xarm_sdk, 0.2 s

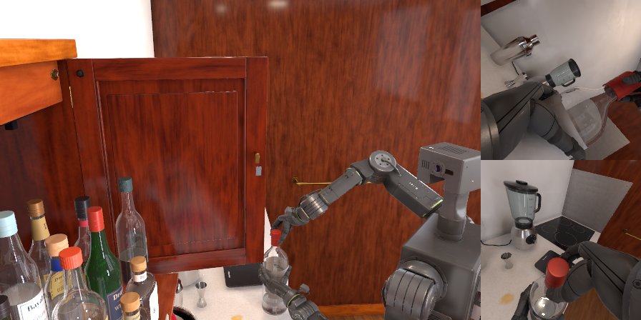R 570 67 1214, 22 38 -90, 86 -52 -1, 46, tips 12 11 104, 20 69 106, 5 69 105, -8 34 55, -18 33 50. L 568 79 1094, 61 -73 31, -76 -65 0, 81, tips 14 16 101, 18 -86 105, 4 -86 106, -10 -85 103, -23 -88 85. Camera -124 1041 1888, 63 -71 -31, -75 -67 0
right.set_servo_cartesian([569.5, 67.2, 1213.6, -179.4, -25.9, 58.5])
right.set_gripper_position(482)
right.move_thumb(12.2, 10.6, 104.3)
right.move_index(19.9, 68.9, 105.5)
right.move_middle(5.2, 68.8, 105.0)
right.move_ring(-8.0, 33.7, 55.2)
right.move_little(-17.7, 32.6, 50.0)
left.set_servo_cartesian([567.9, 78.9, 1094.3, -0.7, -72.0, 131.0])
left.set_gripper_position(850)
left.move_thumb(13.7, 15.8, 101.3)
left.move_index(18.0, -86.1, 104.8)
left.move_middle(3.6, -85.8, 106.1)
left.move_ring(-10.1, -85.5, 103.5)
left.move_little(-22.7, -88.1, 85.5)

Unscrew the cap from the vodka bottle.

right.set_servo_cartesian([567.7, 70.0, 1214.9, -179.9, -25.8, 40.2])
right.set_gripper_position(399)
right.move_thumb(12.2, 14.6, 104.2)
right.move_index(19.9, 64.9, 105.5)
right.move_middle(5.2, 66.2, 105.0)
right.move_ring(-9.0, 33.7, 55.2)
right.move_little(-17.7, 33.6, 50.0)
left.set_servo_cartesian([567.3, 81.0, 1093.9, -0.2, -71.9, 130.5])
left.set_gripper_position(779)
left.move_thumb(11.9, -20.0, 106.6)
left.move_index(17.3, -65.2, 107.5)
left.move_middle(4.0, -78.7, 106.8)
left.move_ring(-9.7, -79.9, 104.4)
left.move_little(-22.4, -86.8, 85.8)
